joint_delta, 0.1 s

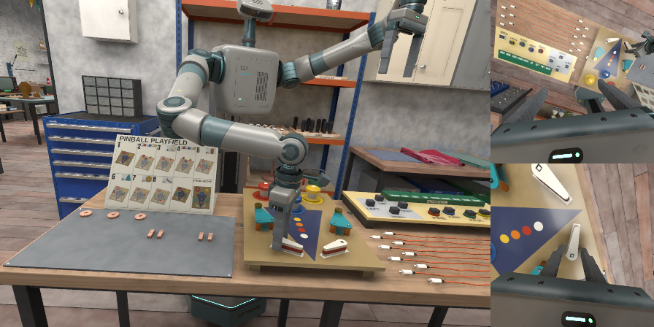R joints 63 29 -74 75 -113 86 9, 691 -212 59, 0 0 -100, 56 -83 0, 45. L joints 120 35 -97 83 -67 103 -130, 631 231 533, 0 0 -100, 0 -100 0, 128. Torso joints 833. Base. Camera 1130 -598 452, -82 48 -30, 48 87 7

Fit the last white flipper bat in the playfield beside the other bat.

R524511508532517534516500 B500500500
